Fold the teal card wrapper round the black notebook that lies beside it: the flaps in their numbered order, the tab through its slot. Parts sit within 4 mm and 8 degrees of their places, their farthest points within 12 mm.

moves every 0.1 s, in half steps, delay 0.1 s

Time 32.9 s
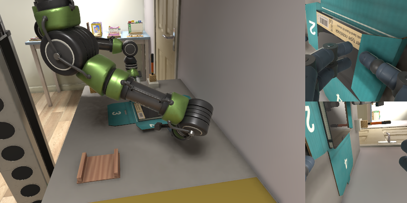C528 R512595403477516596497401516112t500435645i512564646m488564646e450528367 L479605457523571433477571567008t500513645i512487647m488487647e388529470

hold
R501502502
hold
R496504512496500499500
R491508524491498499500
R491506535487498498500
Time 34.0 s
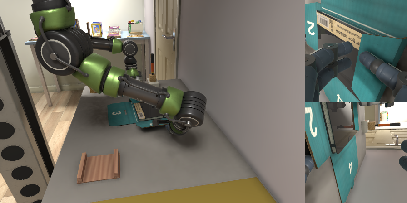C528 R510597409477524594494403524111t500436646i512564646m488564646e446528369 L479605457523571433477571567008t500513645i512487647m488487647e388529470

hold
R501502508497500499500t500497499
R498498526488500496500
R495492548476500491500
R492482556466500488500t500497499
R490472552462500488500
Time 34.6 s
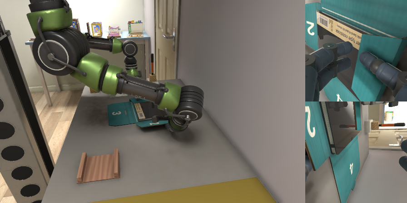C528 R510597412477531592492405530112t500435645i512564646m488564646e442529369 L479605457523571433477571567008t500513645i512487647m488487647e388529470

R490466550459500486500
R488464553459500486500t500502501
R487468560459500486500t500504501
R484476565459500486500t500506502
R485486567459500486500t500507502
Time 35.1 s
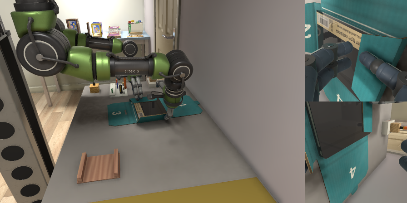C528 R507591423481560578483420557118t500430644i512564646m488564646e433529369 L479605457523571433477571567008t500513645i512487647m488487647e388529470

R485496567461500486500t500507502
R486506564461500486500t500508502
R485516562461500486500
R487528555459502486500t500507502
R488536551459502486500
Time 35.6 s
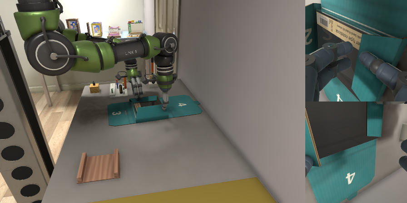C528 R504591436489582556476443579113t500434645i512564646m488564646e436529369 L479605457523571433477571567008t500513645i512487647m488487647e388529470

R491542541459502486500
R491546537459502486500
R495548529460502488500
R496548525460502488500
R497544516462502488500t500503501
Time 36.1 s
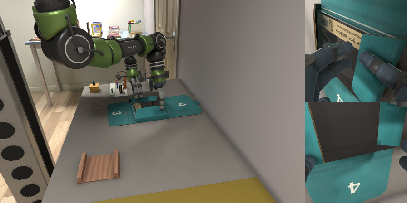C528 R502599444500596528473473592111t500436646i512564646m488564646e444528379 L479605457523571433477571567008t500513645i512487647m488487647e388529470

R499540511464500487500
R501536502476500491500
R502534495486500496500t500502500
R504526492t500501500 L499518498
L501516496
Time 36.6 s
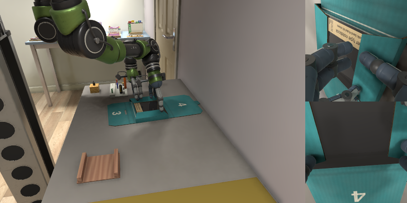C528 R502606446508600504473498596110t500437646i512564646m488564646e449525391 L479605457523571433477571567008t500513645i512487647m488487647e389529470

Ri500499501 L500512494
Rt500499500 L499506492
L492494490
Rt500498500 L483484489501498502500t500530504
Ri500498501 L471482489499484503500t500525503
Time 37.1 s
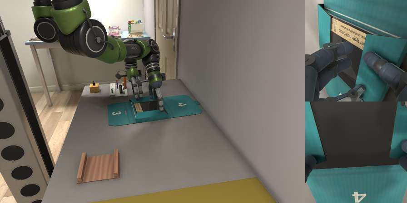C528 R502606446508600503473499596110t500438646i512565646m488564646e450525391 L479603456524571433478571567016t500520647i512487647m488487647e388529470

Rt500497500 L459484486499470503500t500519502
Rt500497500i500497502 L452488485498458501500t500511501
Rt500497500 L448488484500454500500t500504501
Rt500497500i500497502 L444488483500454500500t500497500
Rt500497500 L442486484500454500500t500488499
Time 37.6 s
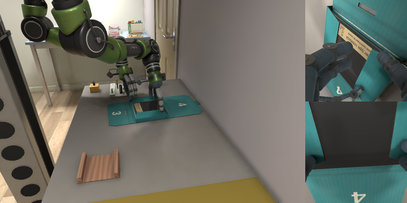C528 R502606446508600504473499596111t500436646i512564646m488564646e450525391 L471599453537571439464571561033t500538650i512487647m488487647e374527469

Rt500497500 L441488482498454501500t500481497
L443490481498454501500t500482496
Ri500497501 L446494478498454501500
L450496477500454500500t500494498
L454500476500452500500
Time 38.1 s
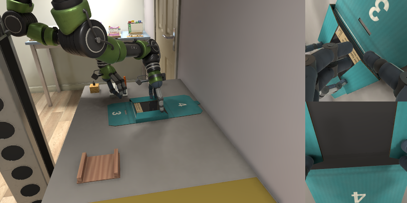C528 R502606446508600504473498596114t500434646i512565647m488564646e450525391 L459596450555571455445571545012t500517646i512487647m488487647e356522474

Ri500496501 L457504474500452500500
Rt500501500 L462512475498452501500
L464516474498452501500
L465522472498452501500
Rt500502500i500495501 L465526472500452500500
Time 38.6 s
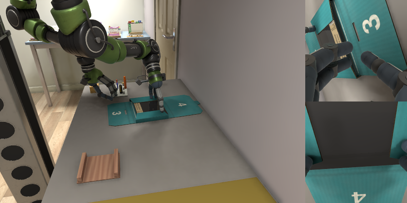C528 R502606446508600504473498596115t500433645i512565646m488564646e450525391 L449598445567571477433571523010t500515646i512487647m488487647e352518491

Rt500502501 L466532469500452500500
Rt500503501 L471532470500454500500
L480524477498468501500
Rt500504502i500494502
hold
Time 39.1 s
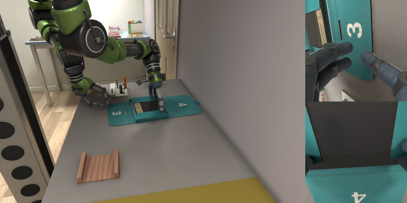C528 R502606446508600504473498596115t500433645i512565646m488564646e449525391 L442603440571570501430571500010t500515646i512487647m488487647e367520503

hold
Rt500505501i500493502
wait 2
Rt500505502i500492503 L504500499
Rt500506502 L506500498
Ri500491503
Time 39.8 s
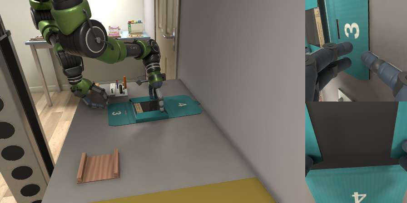C528 R502606446508600504473499596114t500434645i512566646m488564646e450525391 L442604439571570502430571498010t500515646i512487647m488487647e368520503

hold
Rt500506502
Rt500507502i500490502
hold
L502508499
Ri500489502 L504522501
R501522491t500508502 L505532502
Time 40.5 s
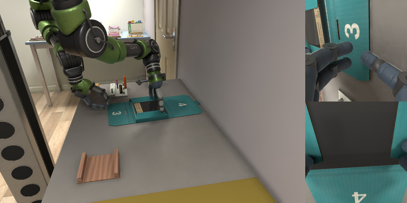C528 R502606446508600504473498596114t500434645i512565646m488564646e450525391 L442605439571570502430571498010t500515646i512487647m488487647e368520502

L507530502501500502500
L511522502
R497522492i500489502 L518512504
R495522491t500508502i500488502 L520502504
L514494504501500502500
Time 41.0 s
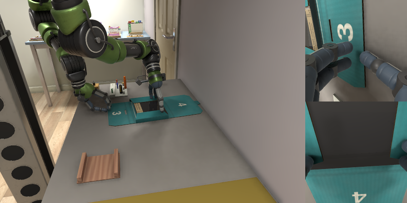C528 R502606446508600504473499596113t500434645i512565646m488564646e449525391 L444609440571571502429571498009t500513645i512487647m488487647e368521499

Rt500509502 L513482502501500504500
Ri500489503 L516466503499500511500
R494522489 L520452502499500515500
L525444504499500517500t500495499
L531444504499500517500t500493498
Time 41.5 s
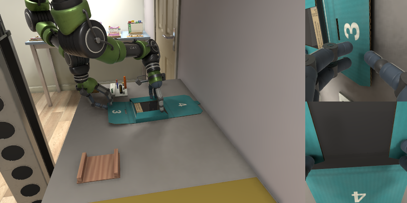C528 R502606446509600504473498596112t500435645i512564646m488564646e449526391 L446603441565576501424565498015t500519647i512487647m488487647e365521497

L536448507501500516500t500492498
L540454505501500516500t500491497
L544458506501500515500t500490497
R497522491 L544466506500500513500t500489497
Rt500507503 L542472507499500511500
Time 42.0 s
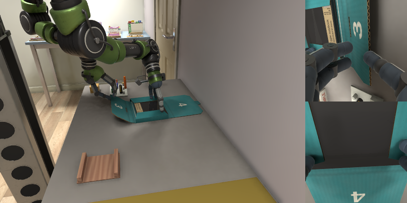C528 R502606446509600505473498596110t500436645i512562647m488564646e449526390 L452593442554584502416554498013t500518646i512487647m488487647e365523488

R499522490i500492502 L524480502t500491497
R501522491i500493502 L496486495500500500500t500494498
L463500490500500494500t500503501
R502524493 L442524484501500483500t500505502
Rt500505501 L436544499501500478500t500505502
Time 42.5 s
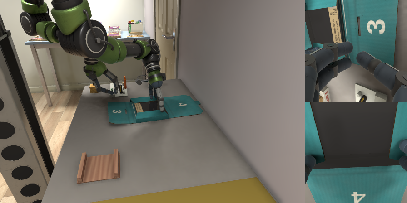C528 R502606446508600503473499596110t500437647i512562647m488564646e449526391 L452590441552585501415552498006t500510644i512487647m488487647e366524486

Ri500493502 L441552524502500480500
L454550545501500483500
Rt500504501i500494502 L466548554499500485500
Ri500494501 L477552544499500484500
Ri500495501 L488560525500500481500
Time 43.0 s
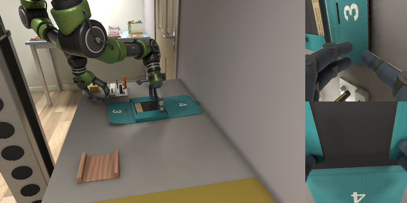C528 R502606446508600504473498596110t500436646i512562647m488564646e449525391 L441600448564577502423564498009t500514646i512487647m488487647e358518499

Rt500504501 L495554510501502483500
L501534502
Ri500496501 L502514499
Rt500504500
hold
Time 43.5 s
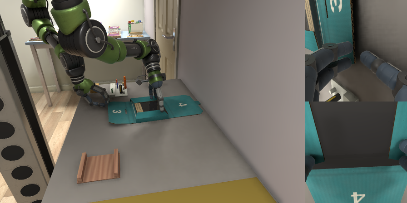C528 R502606446508600504473499596110t500436646i512562647m488564646e449525391 L440608450571571502429571498009t500514646i512487647m488487647e358517503

Rt500503501i500497502
R502520493 L511502502500500494500
R500518494 L526504508501500483500
R501518496 L537506510502500474500
R501516496t500502501i500498501 L542504511501500472500
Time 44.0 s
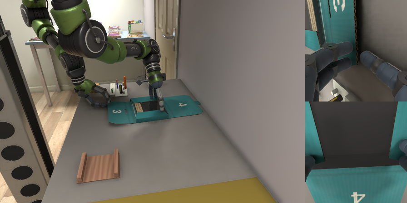C528 R502606446508600504473498596110t500436646i512562647m488564646e449526391 L442609451575567502433575499009t500514646i512487647m488487647e358517503

L537494509501500478500
L530476507t500501500
Ri500499501 L529454505500498500500
L536434507498494513500
Ri500500501 L550422510499490522500
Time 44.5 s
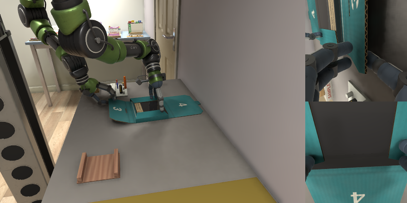C528 R502606446508600504473498596111t500435646i512562647m488564646e449526391 L449604453581559502441581498011t500516646i512487647m488487647e357517501

Ri500500501 L567420515499486528500
Rt500502501i500500499 L582428523498484526500t500497499
L592438528496480520500t500495499
R500516494 L597458530498478513500t500494498
Ri500500501 L599482530499476509500t500493498
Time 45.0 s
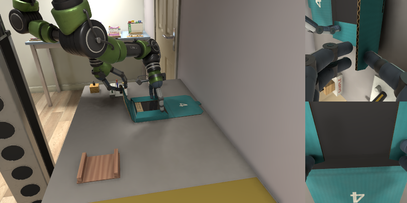C528 R502606446508600504474499596111t500436646i512563646m488564646e450525391 L464590457569572509429570490014t500518647i512487647m488487647e357521484

Ri500500501 L587508525493480504500t500493498
L567530522482484496500t500493498
L539540516471488489500
Rt500501500 L515542514465490484500
L498538511464490483500
